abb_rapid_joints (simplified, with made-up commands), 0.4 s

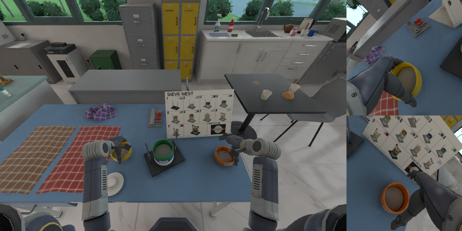R joints 60 11 -40 105 25 -80 -27, 456 -289 883, 0 0 -100, 98 21 0, 96, tips 15 -28 114, 21 121 114, 4 122 115, -13 123 112, -29 119 91. L joints 26 5 -11 105 7 -74 -9, 468 280 865, 0 0 -100, -100 -9 0, 96, tips 15 16 121, 22 -112 122, 4 -106 125, -13 -103 121, -28 -101 104. Torso joints 630. Base. Head 0 45. Camera 113 0 1494, 71 0 -71, 0 -100 0
T_ROB_R: MoveAbsJ [59.8,11.0,-40.3,105.2,25.2,-80.4,-26.8], v10, fine, tool0;
T_ROB_R: g_MoveTo 96.0;
T_ROB_R: Set_thumb [15.0,-27.8,113.7];
T_ROB_R: Set_index [21.4,121.4,114.0];
T_ROB_R: Set_middle [4.1,122.4,115.2];
T_ROB_R: Set_ring [-12.9,122.9,111.7];
T_ROB_R: Set_little [-28.7,118.8,90.6];
T_ROB_L: MoveAbsJ [25.8,5.4,-10.8,104.9,7.3,-73.7,-9.3], v10, fine, tool0;
T_ROB_L: g_MoveTo 96.0;
T_ROB_L: Set_thumb [14.5,16.4,121.4];
T_ROB_L: Set_index [21.7,-111.8,121.7];
T_ROB_L: Set_middle [4.2,-106.4,124.8];
T_ROB_L: Set_ring [-12.8,-102.8,121.2];
T_ROB_L: Set_little [-28.1,-101.1,103.7];
Set_torso [630.0];
Set_base [0.0,0.0,0.0];
Set_head [0.1,45.0];

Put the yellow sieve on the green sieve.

T_ROB_R: MoveAbsJ [59.8,10.9,-40.2,105.2,25.2,-80.3,-26.9], v10, fine, tool0;
T_ROB_R: Set_thumb [15.1,-27.2,114.2];
T_ROB_R: Set_index [21.3,120.9,114.5];
T_ROB_R: Set_middle [4.1,122.0,115.3];
T_ROB_R: Set_ring [-12.8,123.0,111.6];
T_ROB_R: Set_little [-28.9,118.5,91.2];
T_ROB_L: MoveAbsJ [19.9,18.3,-13.8,102.3,4.7,-83.0,0.8], v200, fine, tool0;
T_ROB_L: Set_thumb [14.7,4.2,125.5];
T_ROB_L: Set_index [21.3,-106.0,124.4];
T_ROB_L: Set_middle [4.3,-104.5,125.1];
T_ROB_L: Set_ring [-12.6,-100.3,122.1];
T_ROB_L: Set_little [-28.2,-101.9,103.6];
